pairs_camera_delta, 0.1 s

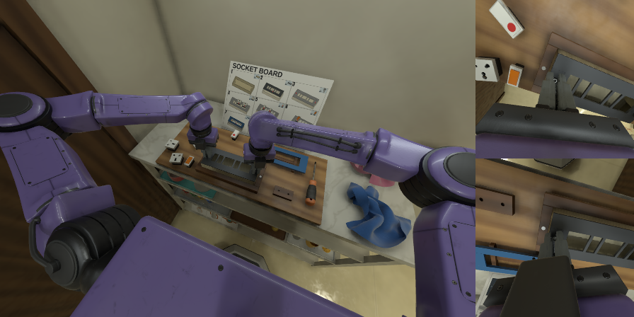R 66 39 586, -1 57 82, -100 3 -3, 7. L -118 -21 628, 0 57 82, 99 14 -10, 7. Base. Head 22 55. Camera 585, 0 -57 -82

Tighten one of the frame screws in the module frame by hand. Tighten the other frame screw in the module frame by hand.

R: position x=+0 y=+0 z=+0 rotation rx=+0.0 ry=+23.0 rz=+32.7 grip=-7 | L: position x=+0 y=+0 z=+0 rotation rx=+0.0 ry=+23.0 rz=+32.8 grip=-7
